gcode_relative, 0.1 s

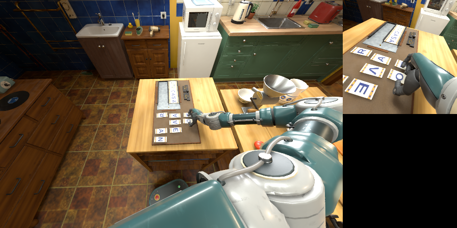R 441 -283 34, 18 42 -89, 92 -39 1, 26, tips 16 18 106, 16 75 108, 7 44 74, -10 40 66, -21 39 59. Base. Head -22 56. Camera 117 -32 684, 52 -21 -83, -38 -93 0

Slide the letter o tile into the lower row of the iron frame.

G91 G1 X-0.3 Y-0.5 Z-0.3 A-0.1 B0.2 C-0.1 S26.2
